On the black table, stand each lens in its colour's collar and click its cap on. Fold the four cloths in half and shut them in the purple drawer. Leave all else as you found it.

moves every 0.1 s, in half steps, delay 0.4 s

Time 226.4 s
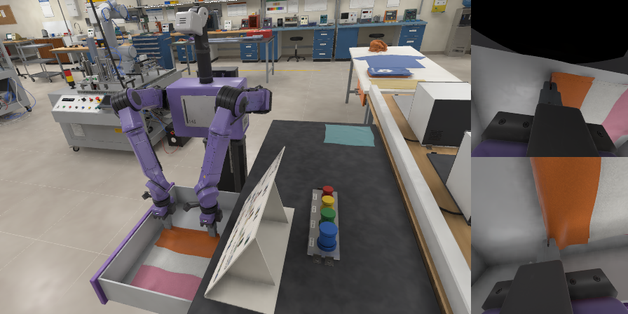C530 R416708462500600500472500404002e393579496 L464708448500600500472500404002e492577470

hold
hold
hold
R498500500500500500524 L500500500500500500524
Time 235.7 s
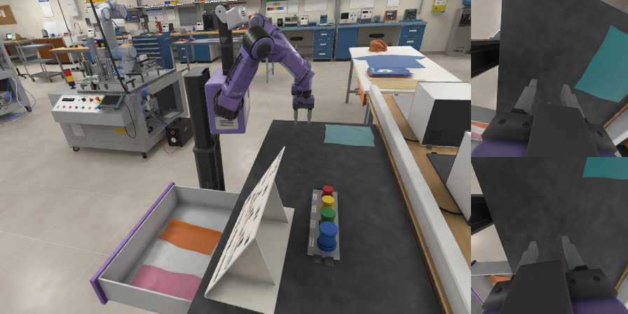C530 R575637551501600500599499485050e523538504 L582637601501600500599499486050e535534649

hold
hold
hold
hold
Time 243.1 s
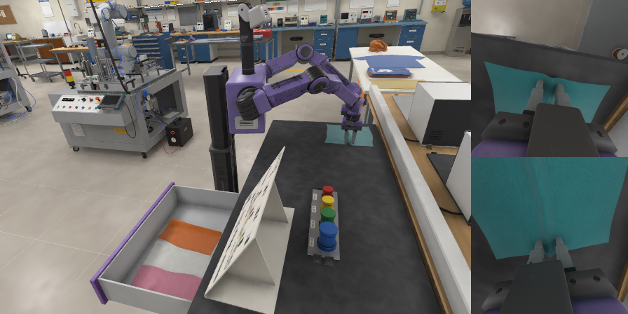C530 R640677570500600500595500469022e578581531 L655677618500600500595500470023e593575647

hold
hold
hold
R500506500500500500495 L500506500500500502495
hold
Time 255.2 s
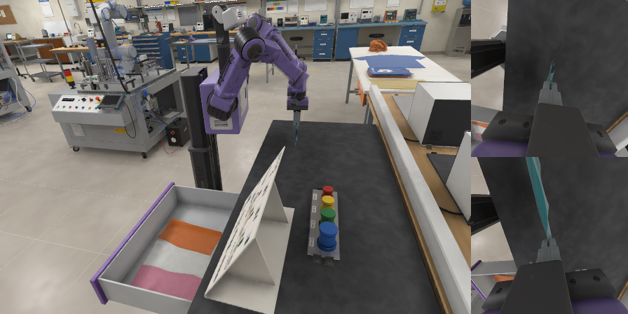C530 R564638548500600500598500481002e510537503 L573638598500600500598500481002e528533648

B500500437
R500500498 B500500433
B500500428
R500500498 B500500424
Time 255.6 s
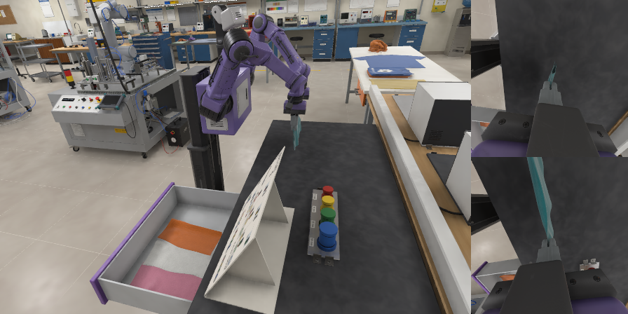C530 R559638536500600500595500469002e499537499 L575638585500600500595500469002e536533640

B500500420
B500500418
B500500415
B500500413
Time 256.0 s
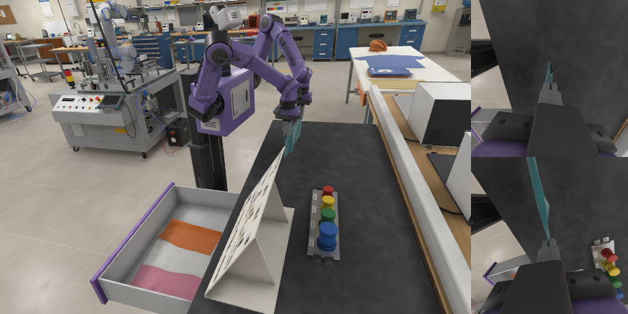C530 R548638521500600501587500452002e482537495 L572638565500600500587500452002e545533626

L500500500 B500500411
B500500410
L498500500 B500500410
B500500410
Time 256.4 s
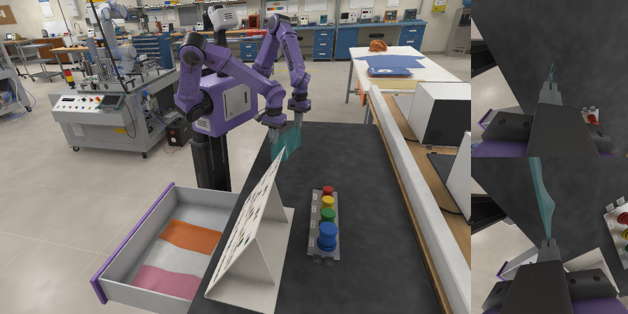C530 R530638505500600501574500433002e460537495 L565638542500600500574500433002e553533608

B500500410
B500500411
B500500412
B500500414
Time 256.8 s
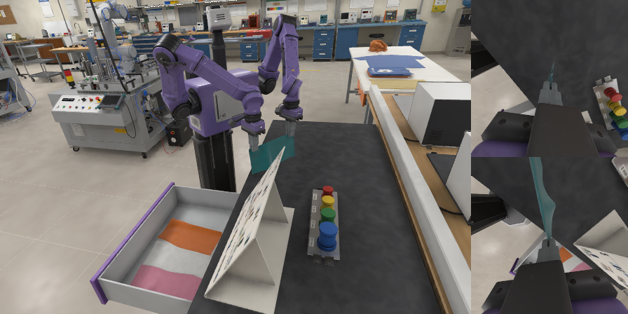C530 R508638492500600501554500416002e438537501 L551638520500600500554500416002e556533587

B500500417
B500500420
B500500423
B500500427
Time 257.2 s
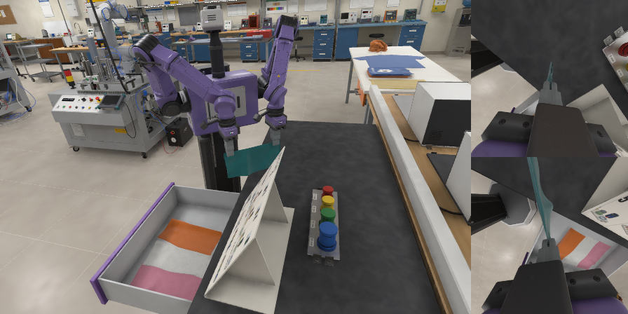C530 R483638486500600500531500405002e417537513 L531638502500600500531500405002e553533566

B500500432
B500500436
B500500441
B500500446
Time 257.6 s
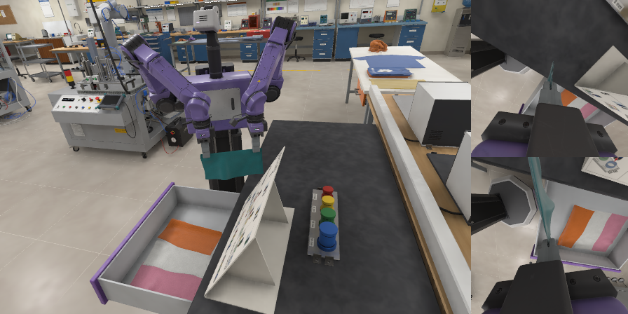C530 R460638487501600500508500400002e402537527 L510638491500600500508500400002e546533547

B500500452
R502500500 L502500500 B500500458
B500500464
B500500470
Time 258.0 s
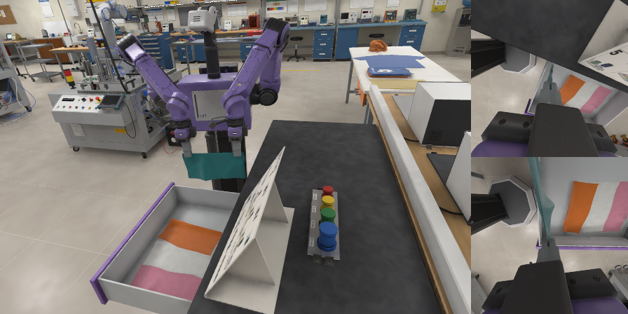C530 R441638491501600500490500401002e392537541 L492638485500600500490500401002e538533534

B500500477
L502500500 B500500484
R502500500 L504500501 B500500490
B502500496
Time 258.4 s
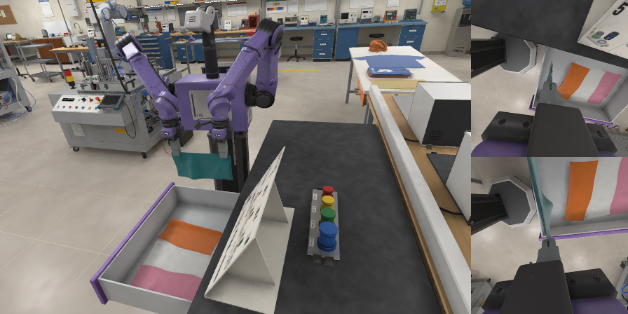C530 R430638495501600500477500403002e387537551 L479638483500600500477500403002e531533526

B510500499
B520500501
L499502494 B523500501
B515500501
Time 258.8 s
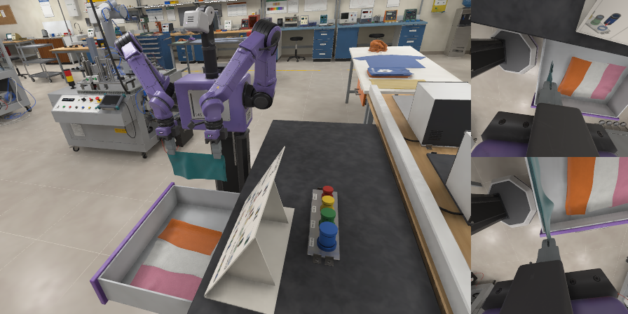C530 R425638497501600500472500404002e386537556 L474638483500600500472500404002e528533523

hold
L503494510
hold
hold
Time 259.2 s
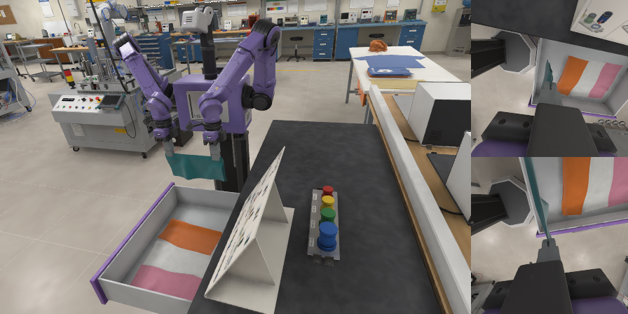C530 R424638491500600500472500404002e384537550 L472638477500600500472500404002e526533518

hold
R497502494
hold
hold
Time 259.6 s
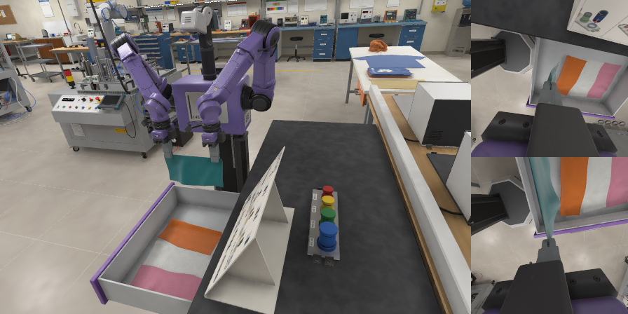C530 R424638491500600500472500404002e384537549 L472638477500600500472500404002e526533516

hold
hold
hold
hold
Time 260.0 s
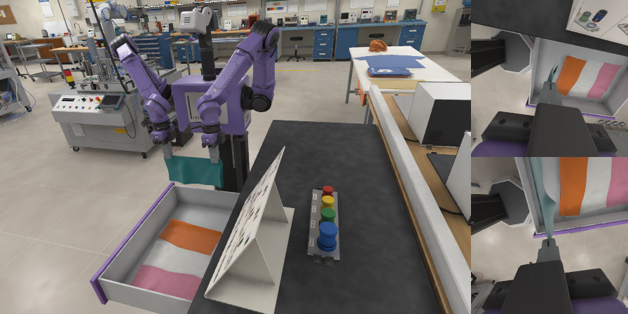C530 R423638490501600500472500404002e384538548 L472638476500600500472500404002e526533516

hold
hold
hold
hold
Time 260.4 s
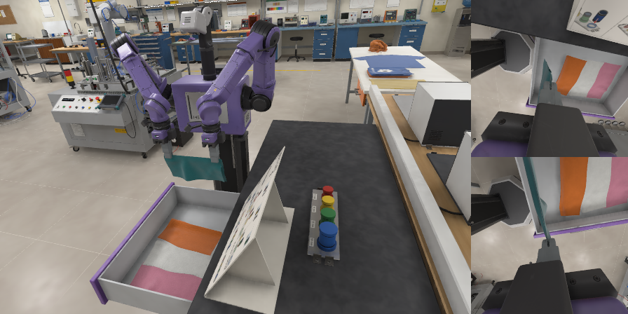C530 R423638490501600500472500404002e384537549 L472638476500600500472500404002e526533516

R500500500
hold
hold
hold
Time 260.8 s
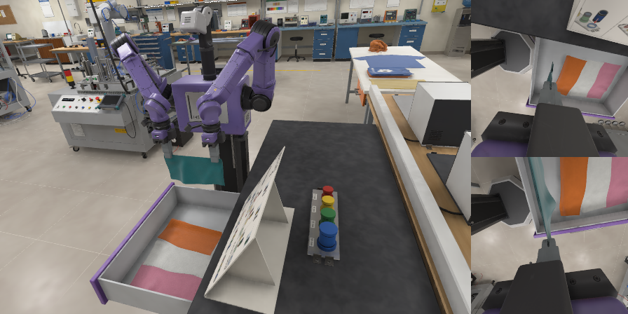C530 R423638490501600500472500404002e384537549 L472638476500600500472500404002e526533516

hold
hold
hold
hold
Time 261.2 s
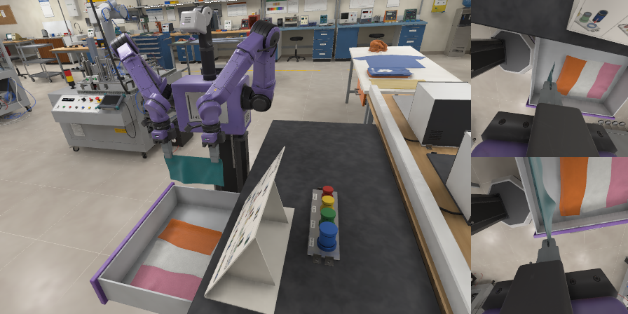C530 R423638490501600500472500404002e384537549 L472638476500600500472500404002e526533516

hold
hold
hold
hold
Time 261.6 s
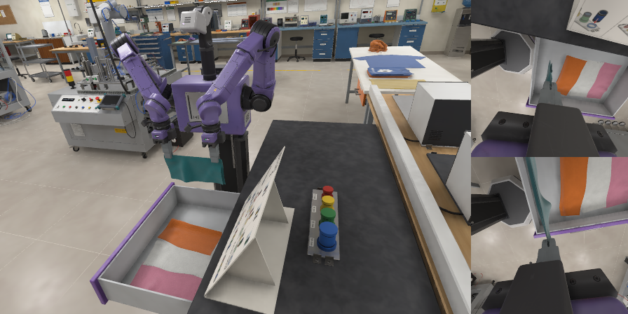C530 R423638490501600500472500404002e384537549 L472638476500600500472500404002e526533516

hold
hold
hold
hold
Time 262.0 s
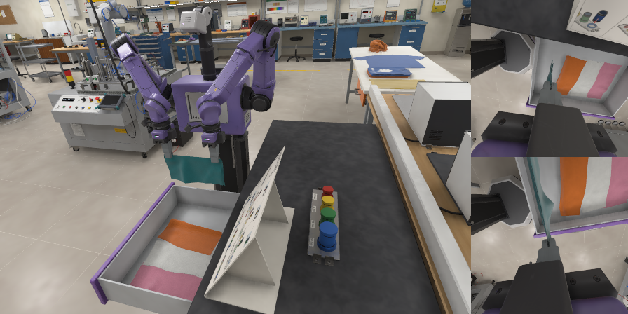C530 R423638490501600500472500404002e384537549 L472638476500600500472500404002e526533516

hold
hold
hold
hold
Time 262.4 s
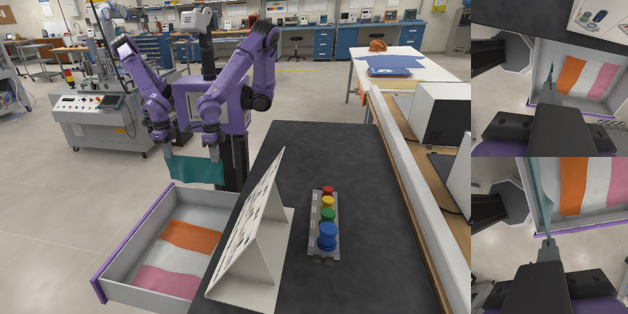C530 R423638490501600500472500404002e384537549 L472638476500600500472500404002e526533516

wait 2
R496514488 L496514488
R493528477 L493528477
R489542467 L491542467
R489548461 L489548461
R489550461 L490550459
R489550461 L489548461
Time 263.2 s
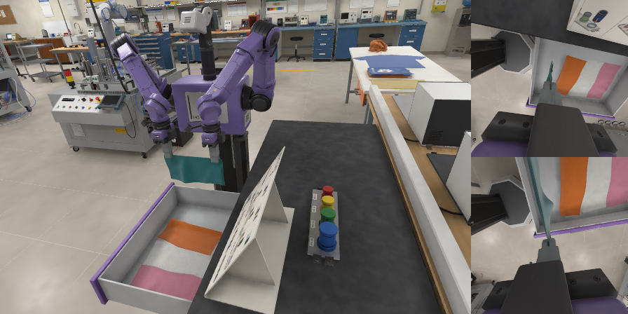C530 R423638490501600500472500404002e384538548 L472638476500600500472500404002e526533516

R489548461 L491548461
R489548461 L489548461
R489548461 L490550459e478534455
R489550461 L488550459
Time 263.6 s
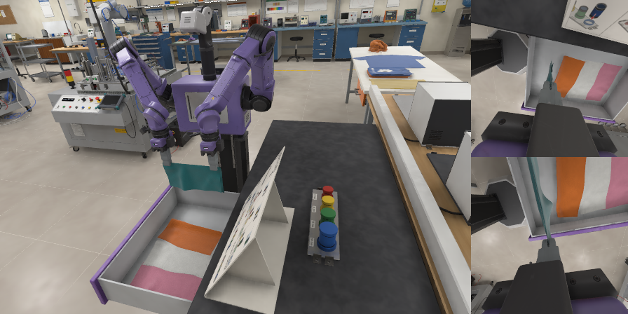C530 R422645485501600500472501404002e385541542 L470645470500600500472501404002e521536510

R487550461 L491550461
R487550461500500502500 L491548461
R489546463 L491546463
R489544467 L491544465
